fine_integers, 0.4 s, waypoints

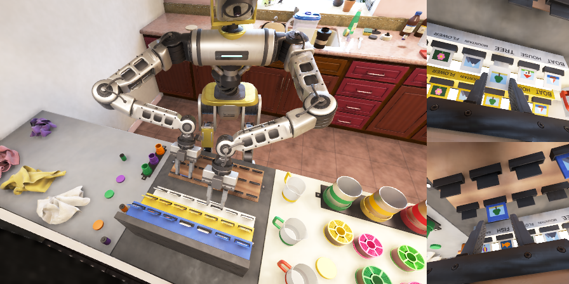R 389 -179 34, 46 -13 -88, 26 97 0, 46. L 523 -41 72, 52 -14 -84, 26 97 0, 38. Base. Camera 794 -10 714, -64 -7 -76, -7 100 -3
38949,-17938,3438,3449,26251,-927,4616,52262,-4052,7198,3364,25502,-1003,3815,0,0,0

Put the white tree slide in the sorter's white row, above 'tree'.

38989,-17833,1278,3443,26265,-919,4616,53288,-4206,6679,3361,25481,-1001,3425,1,-5,-2
